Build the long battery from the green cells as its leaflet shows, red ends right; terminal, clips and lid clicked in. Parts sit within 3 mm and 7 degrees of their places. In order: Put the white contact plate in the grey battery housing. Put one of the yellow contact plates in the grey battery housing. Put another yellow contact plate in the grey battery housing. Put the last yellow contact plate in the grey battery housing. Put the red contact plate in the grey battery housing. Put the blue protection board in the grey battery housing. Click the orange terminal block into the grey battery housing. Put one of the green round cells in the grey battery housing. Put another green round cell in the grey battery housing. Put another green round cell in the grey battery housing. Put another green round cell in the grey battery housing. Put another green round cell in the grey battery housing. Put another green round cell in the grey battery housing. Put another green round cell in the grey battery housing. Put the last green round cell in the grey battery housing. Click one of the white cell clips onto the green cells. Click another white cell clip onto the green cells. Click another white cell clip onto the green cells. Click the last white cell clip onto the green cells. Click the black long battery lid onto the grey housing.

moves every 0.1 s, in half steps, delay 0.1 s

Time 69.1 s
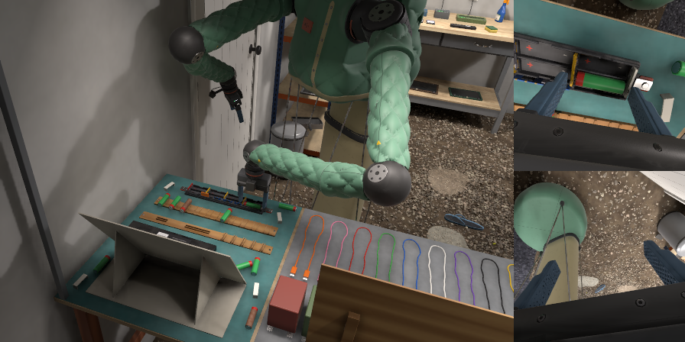C534 R490731701524596515465494593110e450611592 L507744554500600500594501467079e587649466

hold
L501484504
L500470500500498500500
L500462484500488500500
L501466463500474500500
L503476433500454500500
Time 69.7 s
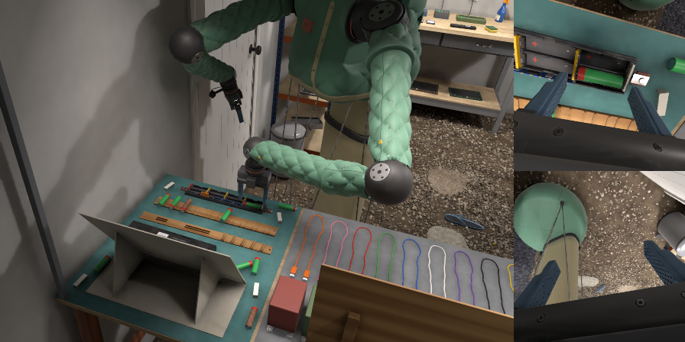C534 R490731701524596515465495593110e450611592 L507740553500600500595501470079e589648465

L503488408500438500500
L505496386500422500500
L504498381500418500500e566470486
L504498375500414500500e561468487
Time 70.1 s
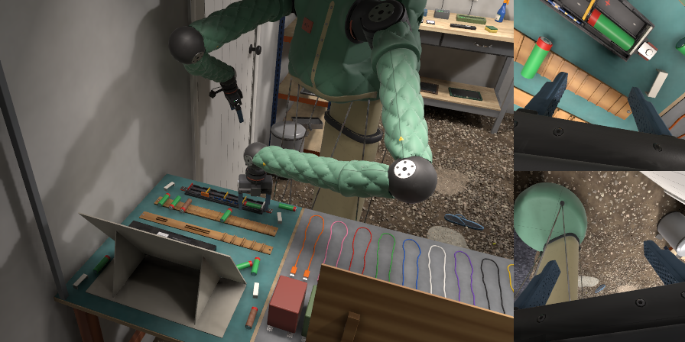C534 R490731701524596515465494593110e450611592 L508737535499600500599500510079e602642461

L503498377500414500500
L506500375498414499500
L505498379498418499500
L505498388500424500500
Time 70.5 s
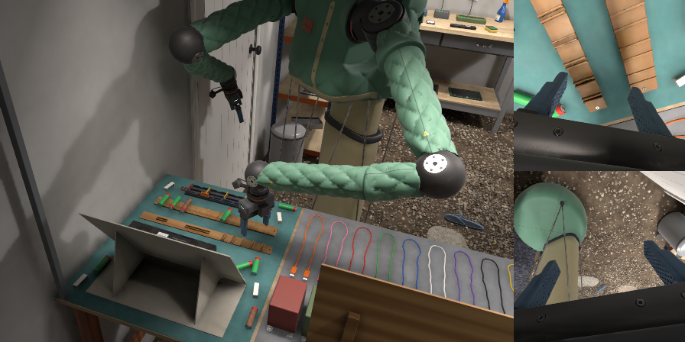C534 R490731701524596515465494593110e450611593 L509737509500600500575500566079e615636459

L503498403500434500500
L502498422498444499500
L501498440498458499500
L502498459498470501500e499494498
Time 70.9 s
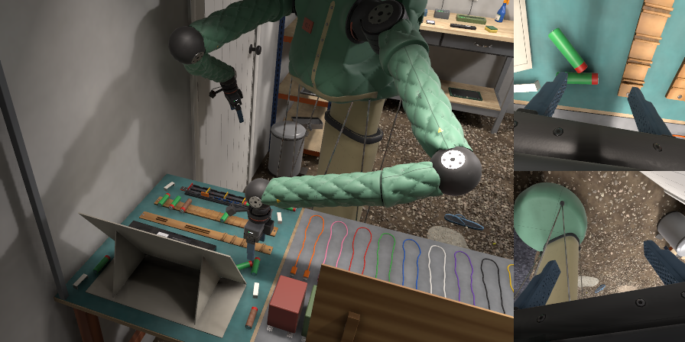C534 R490731701524596515465494593110e450611593 L509737488500600500535500594079e622633459

L502496478499482502500
L500496492500492500500
hold
hold
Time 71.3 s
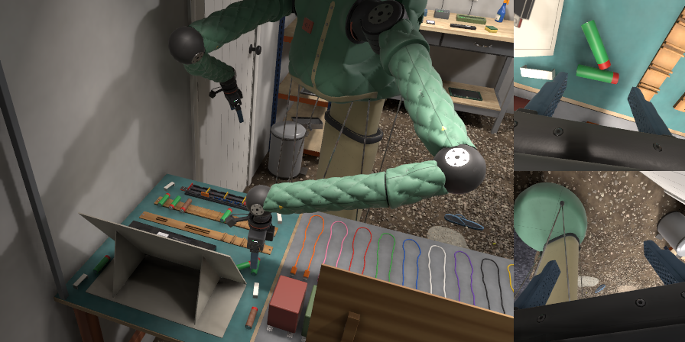C534 R490731701524596515465494593110e450612593 L510738482500600500520500598079e623632458

L501496502
L501500502
L502516501
L502532501
L502536501500502500500
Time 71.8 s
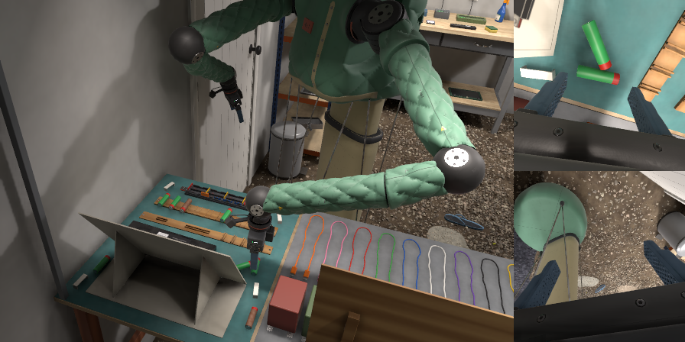C534 R490731701524596515465494593110e450612593 L509739482500600500520500598079e623632458

L500530500
L499518502
hold
hold
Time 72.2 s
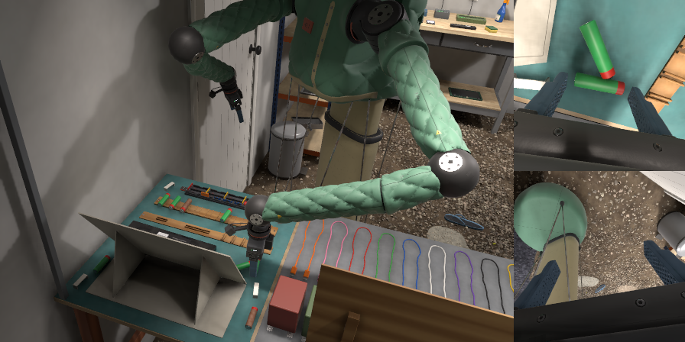C534 R490731701524596515465494593110e450612593 L509746481500600500521500598079e621635459

hold
hold
L501496502500500500460
L501496502500500500460
L501496502500500500460
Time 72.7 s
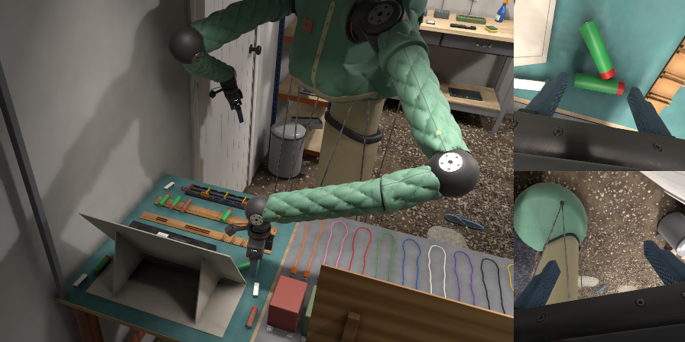C534 R490731701524596515465494593110e450612593 L510746481500600500521500598067e622635459

L499498502498500501490
L499498504498500501490
L501496504500500500490
hold
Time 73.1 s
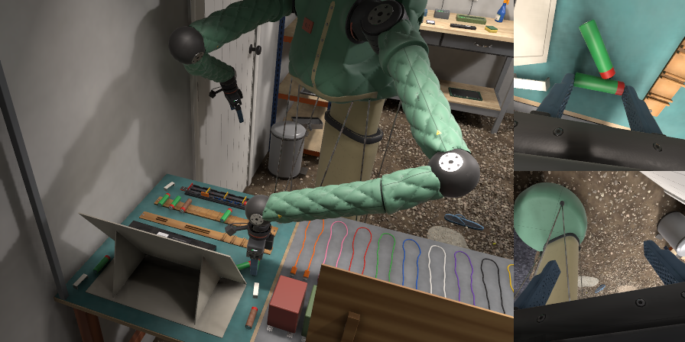C534 R490731701524596515465494593110e450612593 L510746481499600500521501598063e622635459

hold
hold
hold
L499480502
L500462506500498500500
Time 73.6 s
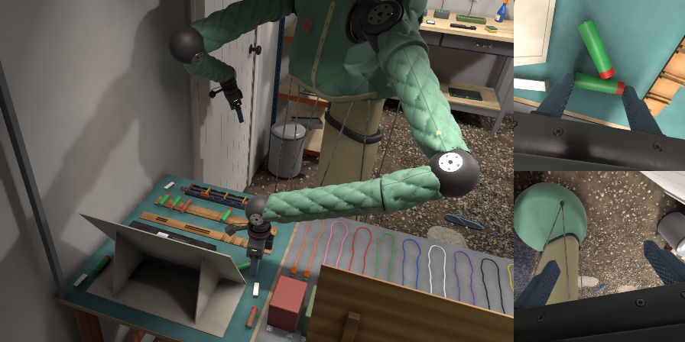C534 R490731701524596515465494593110e450612593 L510746481500600500521500598063e622635459

L496446524500488500500
L491444549500476500500
L480458584498458499500
L473478611498444499500e454540511
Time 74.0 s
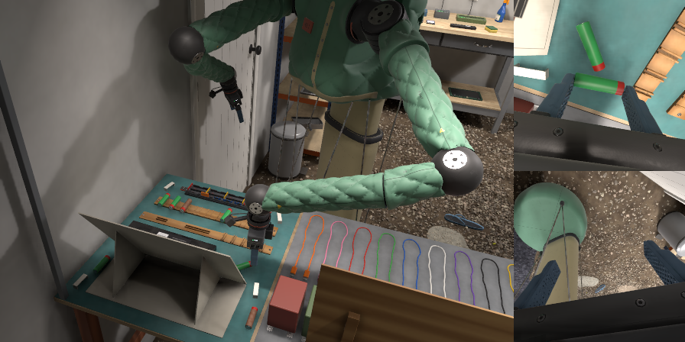C534 R490731701524596515465494593110e450612593 L508737486499600500513500599063e623633459

L470494631500434500500e439558519
L469498633500432500500e438564523
L471502635500432500500
L469502633500432500500
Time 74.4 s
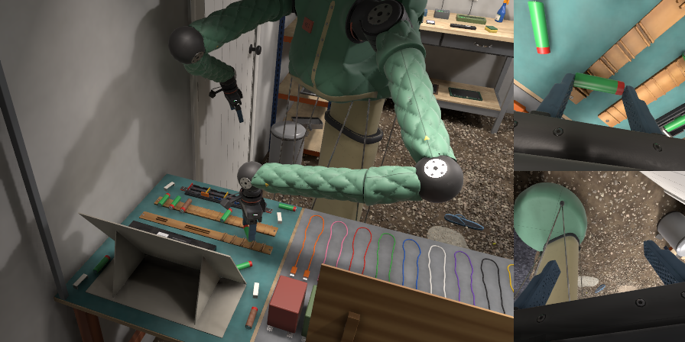C534 R490731702524596515465495593110e450611593 L502735510500600499470501595063e613643462

L469502633500432500500
L470502631500434500500e431582550
L471502627500436500500e434580555
L473502617500440500500e439576558
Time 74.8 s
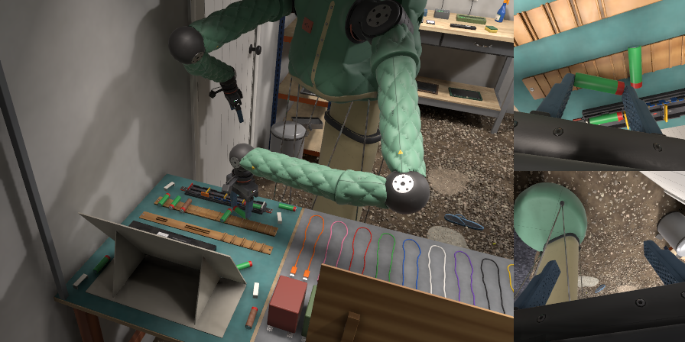C534 R490731701524596515465494593110e450611592 L496736537501600499429501570063e600660471

L478504600500448500500e450568555
L483508580499458502500e460556550
L489512549499474502500
L496512530500486500500
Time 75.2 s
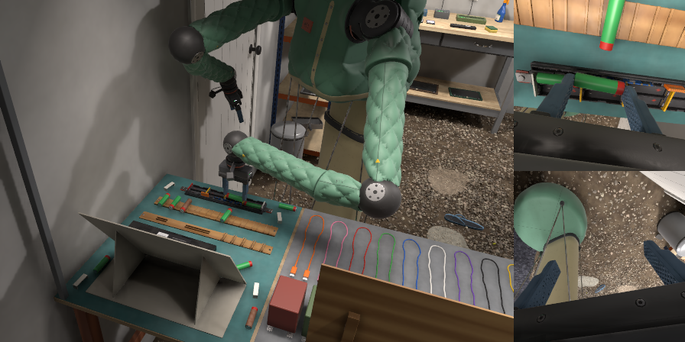C534 R490731702524596515465495593110e450611592 L491737557501600499408501539063e591674482

L498508514500494500500
hold
hold
hold
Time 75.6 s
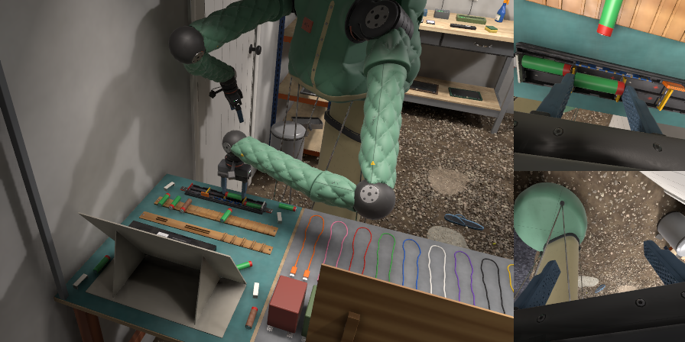C534 R490731701524596515465494593110e450611592 L490739561501600500406501533063e589677484

L501506502
L503516503
L503520503
L501516502
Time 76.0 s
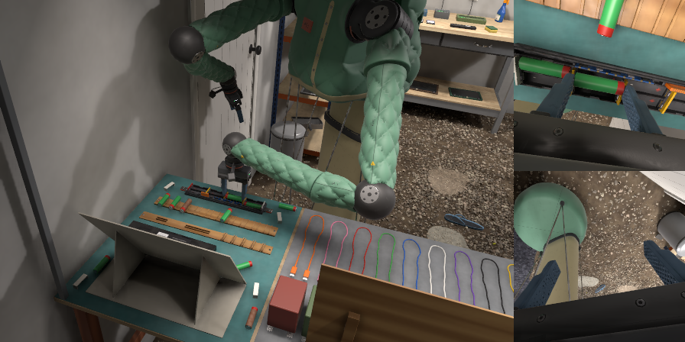C534 R490731701524596515465494593110e450611592 L490742561501600500406501533063e590677485

hold
L501502502499500502516
hold
L501498502500500500500
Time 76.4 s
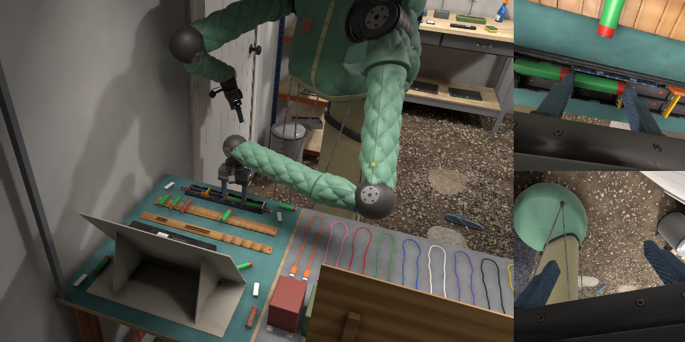C534 R490731701524596515465494593110e450611592 L490744561500600500406500533063e590678485

hold
hold
hold
L499484502
L499470502500502500500
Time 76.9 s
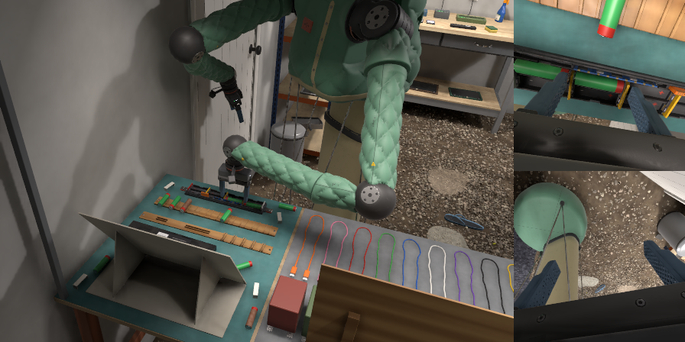C534 R490731701524596515465494593110e450611592 L490744561500600500406500533079e590678485

L497464495500518500500
L497468487500536500500
L493474473500560500500e479452463
L490486466500576500500e475444460
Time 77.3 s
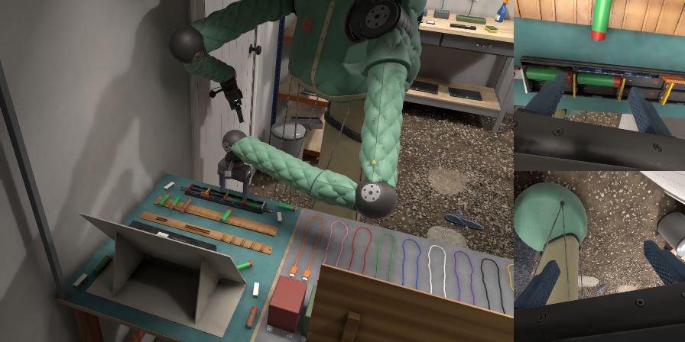C534 R490731701524596515465494593110e450611592 L490737558500600500413500549079e589675483

L489492462500584500500e477444461
L491496463500586500500e482450466
L489494462500588500500e481450468
L490494460500588500500e482450473
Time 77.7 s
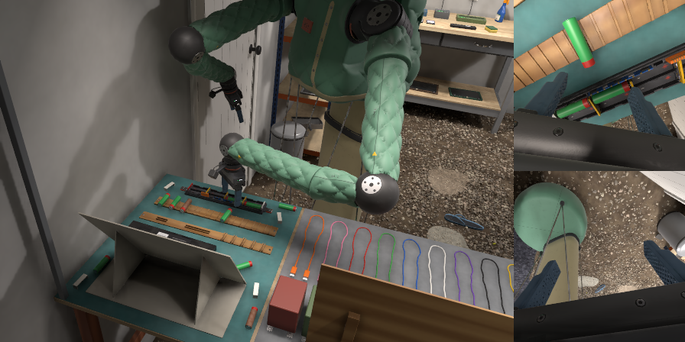C534 R490731701524596515465494593110e450611592 L487736550500600500456500590079e586664474

L489496462500586500500e484452475
L491496464500582500500
L492496469498574499500
L494496476498558499500
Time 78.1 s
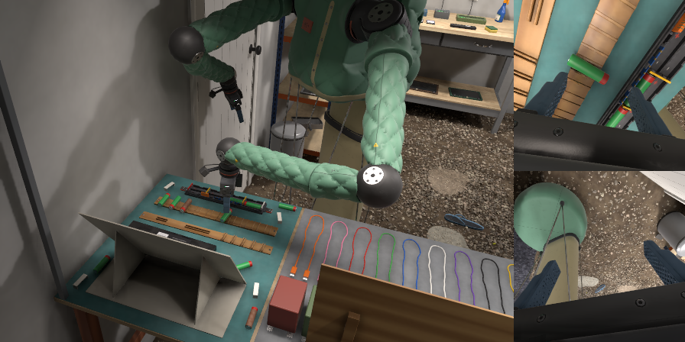C534 R490731701524596515465494593110e450611592 L485736542500600500514500599079e584654469

L496496484500542500500
L496496491500526500500
L499498498500512500500
hold
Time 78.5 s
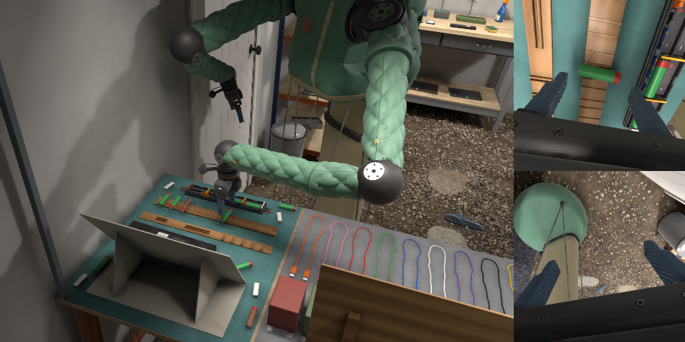C534 R490731701524596515465494593110e450611592 L484736538500600500541500591079e583649467

hold
L501516504
L501534504
L503538505
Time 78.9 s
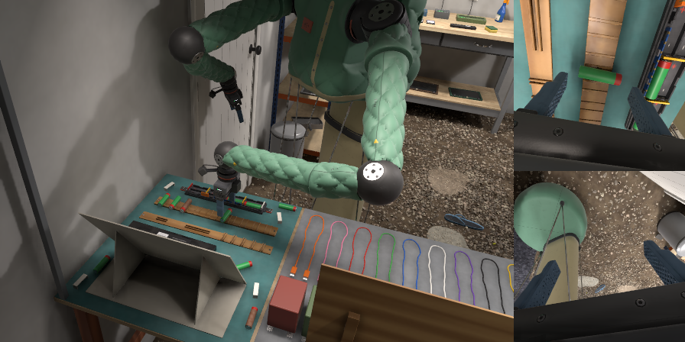C534 R490731701524596515465494593110e450611592 L484738539500600500541500591079e583650467

L501530502
L499516502e488504505
L499506502
hold
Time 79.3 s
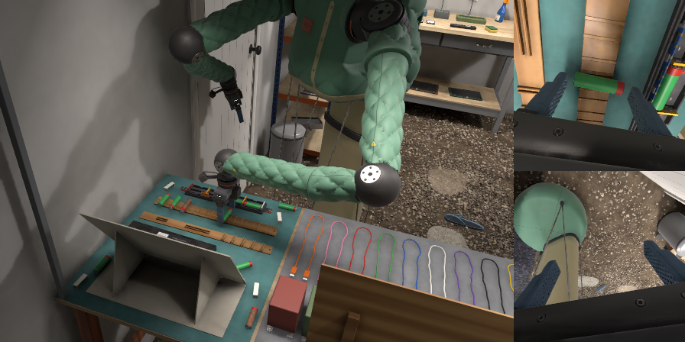C534 R490731701524596515465494593110e450611592 L484744539500600500541500591079e582652468

hold
L501496502500500500460
L501496502500500500460
L501496502500500500460
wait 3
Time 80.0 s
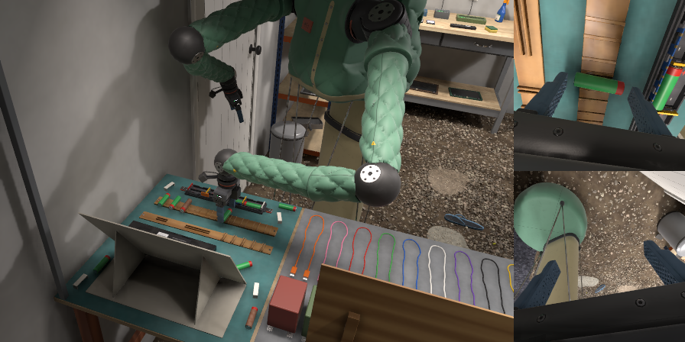C534 R490731701524596515465494593110e450611592 L484744539500600500541500591079e582652468

hold
L501498502498500499460
L501498502498500499490
L501498502500500500490
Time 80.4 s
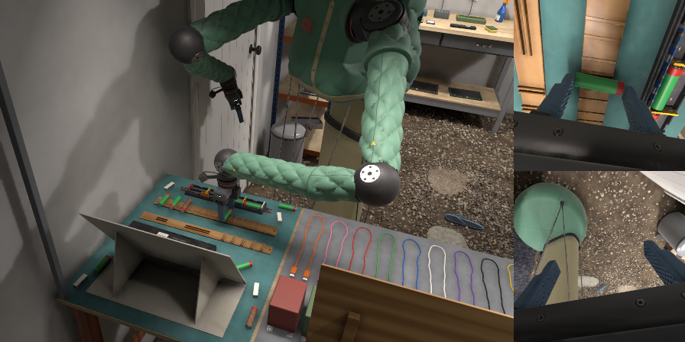C534 R490731701524596515465494593110e450611592 L484744539500600500541500591063e582652468

L501498502500500500490
hold
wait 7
L499482502
L499466504500496500500
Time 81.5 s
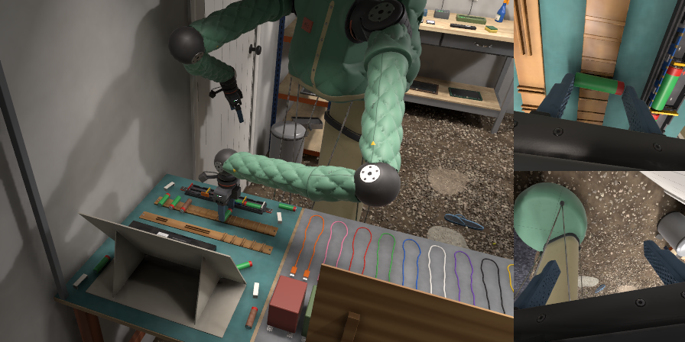C534 R490731701524596515465494593110e450611592 L484744539500600500541500591063e582652468

L497452512500482500500
L494452523500464500500
L486466538500440500500
L483484549500424500500e474542528
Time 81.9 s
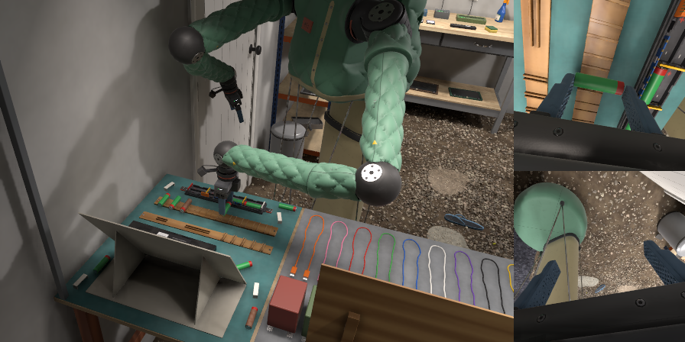C534 R490731701524596515465494593110e450611592 L483736540500600500528500596063e582651468

L481496557498412499500e471554538
L479500555498412499500e472556542
L479502555500410500500e478558546
L480502553499412502500e482558547
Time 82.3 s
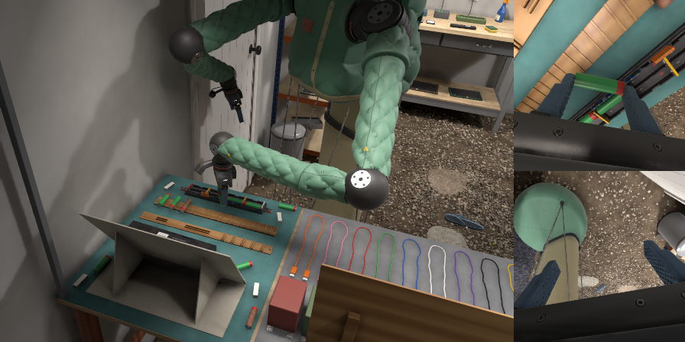C534 R490731701524596515465494593110e450611592 L479735551501600500470501596063e577661475

L481504555499412502500e480562553
L482504551500418500500e482558553
L484506545500428500500e485552550
L486508536500440500500e488544544
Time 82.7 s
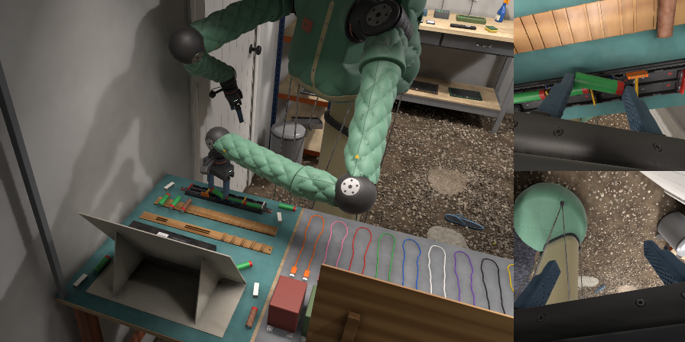C534 R490731701524596515465494593110e450611592 L475736561501600500421500561063e575673484

L493512525498462499500e492532531
L496512515500478500500e495520519
L498508508499492502500
hold
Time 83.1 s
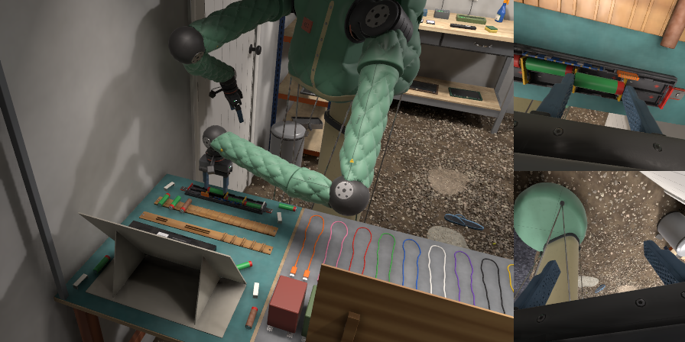C534 R490731701524596515465495593110e451611592 L473739566501600500406501534063e574680491

hold
hold
L501506502
L501516504
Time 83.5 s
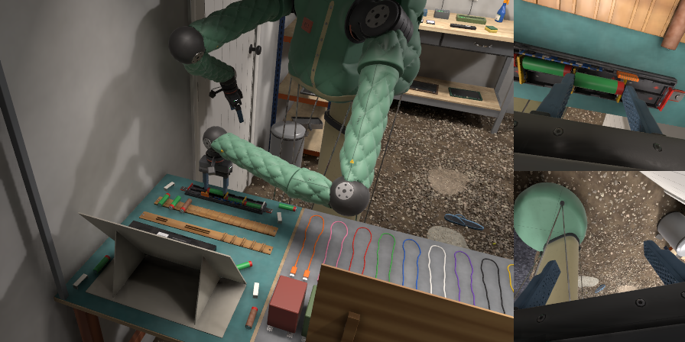C534 R490731701524596515465494593110e450611592 L473739566500600500406500533063e574680491

L501520504
L501516502
L501508502
L501502502500500500516
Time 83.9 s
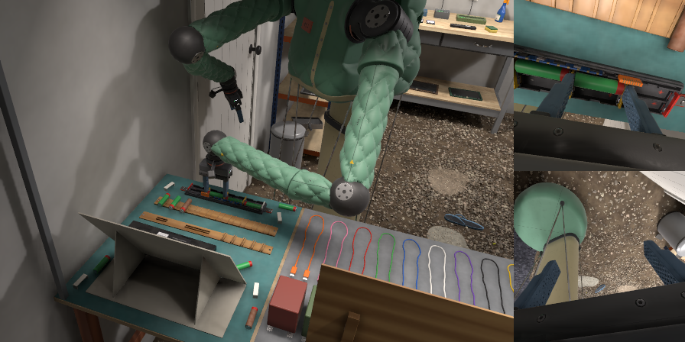C534 R490731701524596515465494593110e450611592 L473743567500600500406500533063e574682492

hold
hold
hold
hold
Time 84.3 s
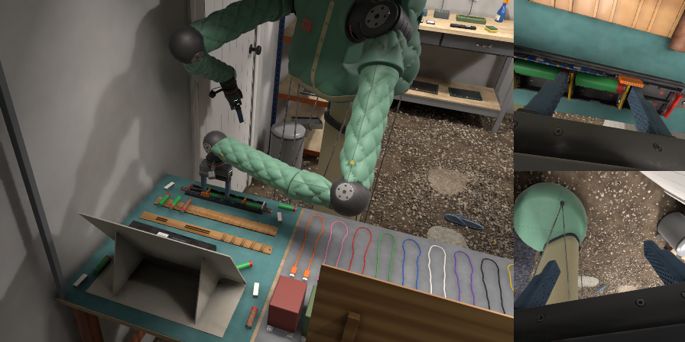C534 R490731701524596515465494593110e450611592 L473744567500600500406500533079e575682492

hold
L499484502
L498470501500502500500
L484464500500516500500
L468468496500532500500
L444478492500554500500e435460489
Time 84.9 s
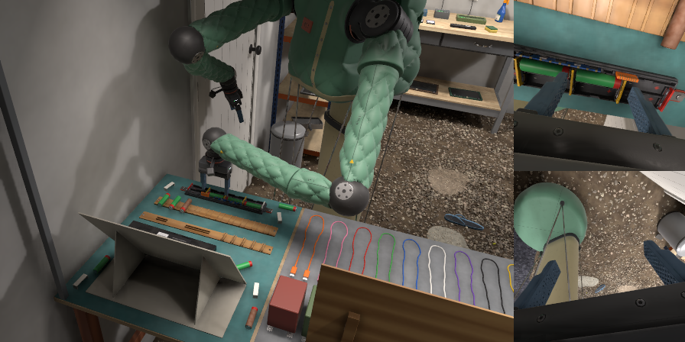C534 R490731701524596515465494593110e450611592 L472739566500600500407500537079e573680491

L426486489500572500500e418452489
L413492485500584500500e410448495
L411494485500588500500e413452502
L413494485499586502500e416452505
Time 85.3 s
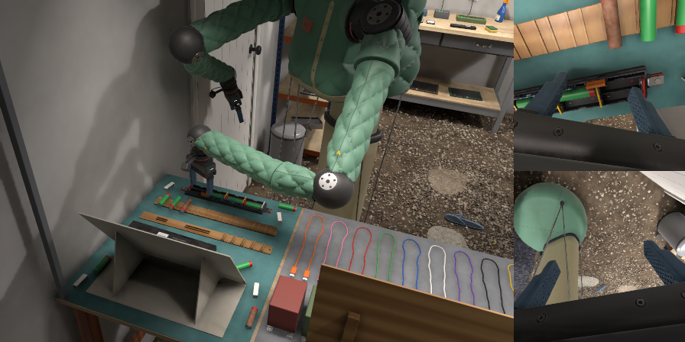C534 R490731701524596515465494593110e450611592 L458737564500600500434500575079e559671489

L415494486499586502500e417452509
L415494486499586502500
L421494486500580500500
L435496489500566500500
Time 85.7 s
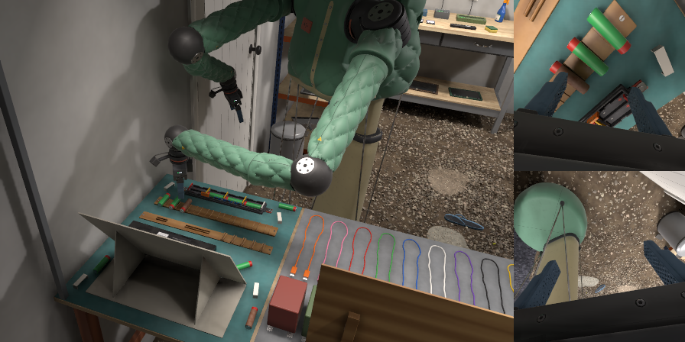C534 R490731701524596515465494593110e451611592 L440736560500600500490500600079e543661490

L447496490500554500500
L466498495499536502500
L480496497499522502500
L492496500
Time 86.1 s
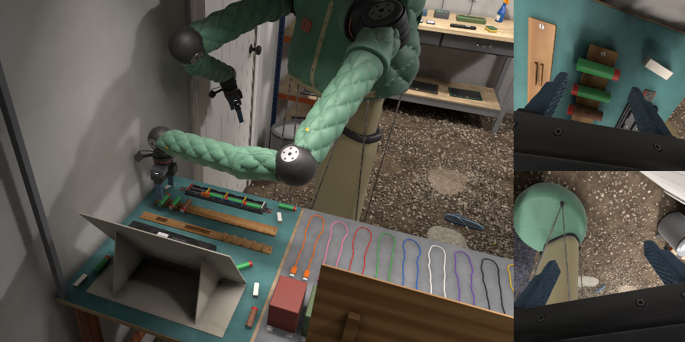C534 R490731702524596515465495593110e451612592 L428736558500600500529500596079e534656493

hold
hold
hold
L501516502
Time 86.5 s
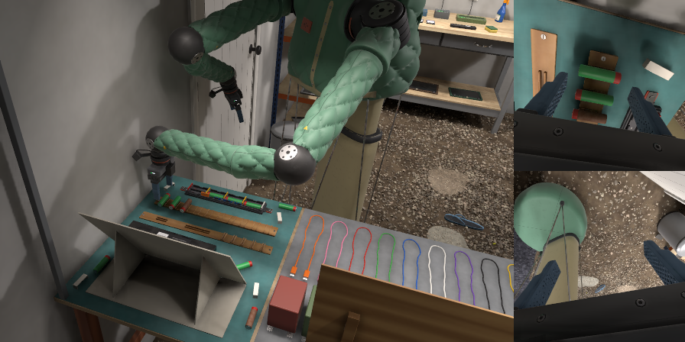C534 R490731702524596515465495593110e451612592 L427736557500600500533500594079e533656493

L501532502
L501540504
L501530502e490510516
L502516501
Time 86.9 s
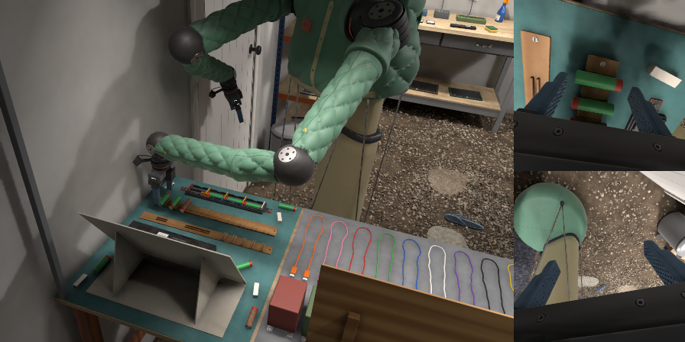C534 R490731702524596515465495593110e451612592 L427743558500600500533500594079e533658495

hold
hold
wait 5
L502496501500500500460
L502496501500500500460
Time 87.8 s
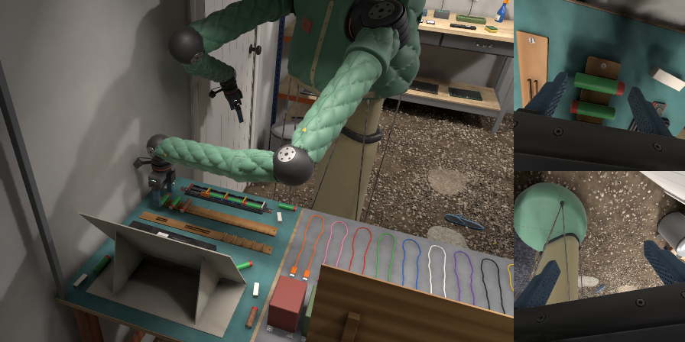C534 R490731702524596515465495593110e451612592 L427744558500600500533500594079e533658495

L502496501500500500460
L501498502500500500460
L501498502500500500490
L501498502500500500490
L501498502500500500490
hold
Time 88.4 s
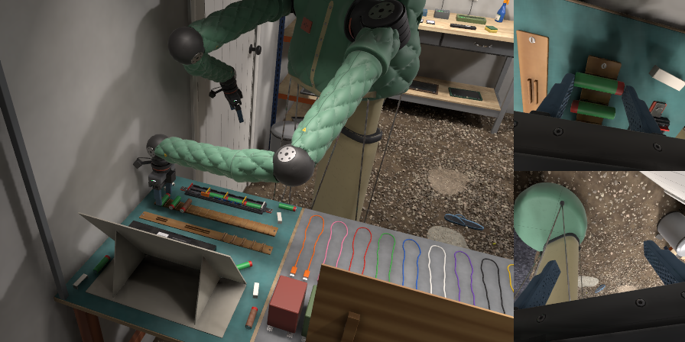C534 R490731702524596515465495593110e451612592 L427744558500600500533500594063e533658495

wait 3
L502482501
L503466503500498500500
L511452507500484500500
L524452512500468500500
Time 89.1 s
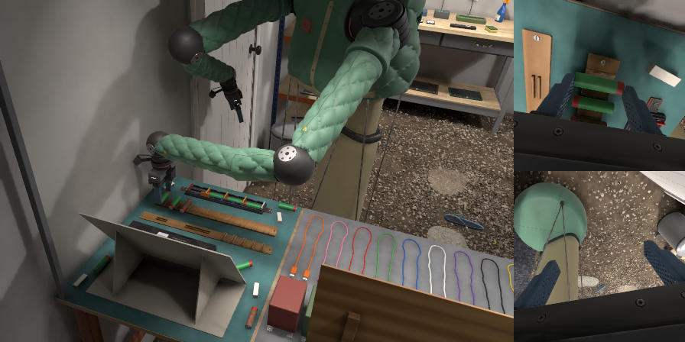C534 R490731702524596515465495593110e451612592 L427740558500600500532500595063e533657494

L538466520500444500500
L549482525500426500500e528530503
L556498529500418500500e533540509
L558500530500414500500e536546512
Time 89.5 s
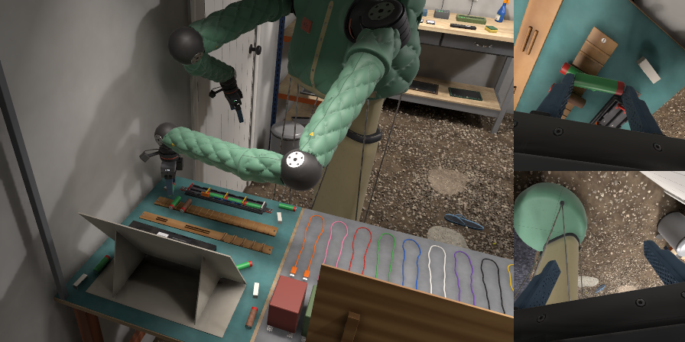C534 R490731702524596515465495593110e451612592 L435734562500600500489500599063e538660492

L556504531501414498500e539552516
L556502529500412500500e541554519
L554504529500416500500e541550519
L553506528500422500500
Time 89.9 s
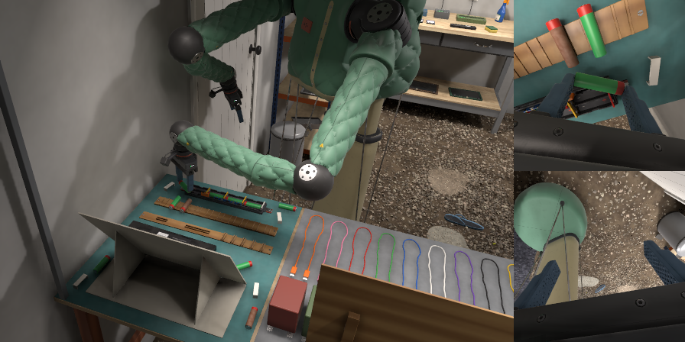C534 R490731702524596515465495593110e451611592 L446735568500600500434500575063e548670494

L545506524500432500500
L536508520500446500500
L524510512498464499500
L512512509500480500500
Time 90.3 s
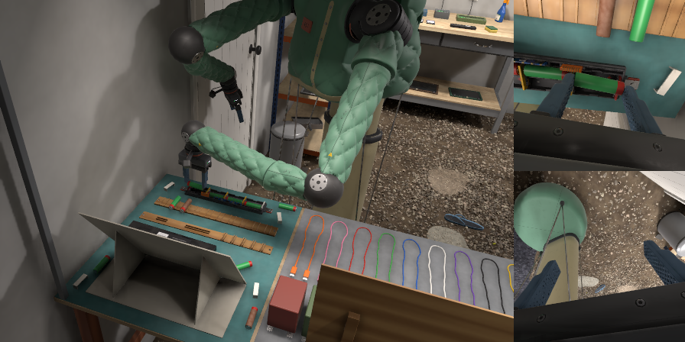C534 R490731702524596515465495593110e450611592 L455737572500600500408500539063e556679498

L505508505500492500500
hold
hold
hold
L501506502
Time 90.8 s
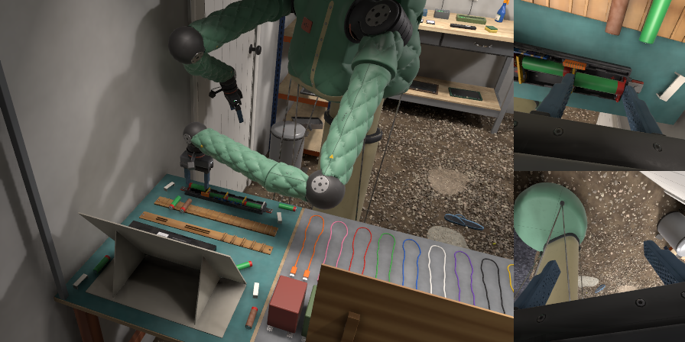C534 R490731701524596515465495593110e450611592 L456739572500600500406500534063e558682499

L503516503
L503520503
L501516502
L501510502
